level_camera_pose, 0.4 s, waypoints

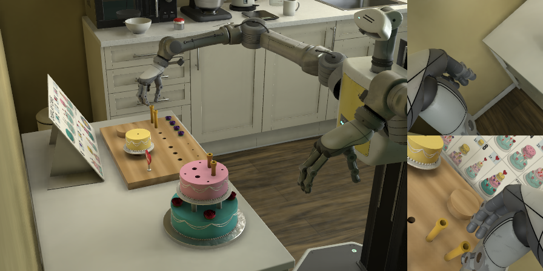R -217 819 1948, 0 100 0, -79 0 -61, 29, tips 15 28 134, 26 74 135, 7 73 135, -11 44 71. L 275 603 980, 0 100 0, 97 1 23, 104, tips 9 10 133, 25 -112 135, 6 -113 135, -11 -113 131. Base. Camera 947, 0 45 89, 100 1 0
R446705737500600500421500439029t500500500i500500500m500500500r500500500 L569651495500600500597501523104t500500500i500500500m500500500r500500500 B500500500

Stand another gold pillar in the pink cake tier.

R446710737500600500420500439016t502507500i500492500m500492500 L569651495500600500597500523104
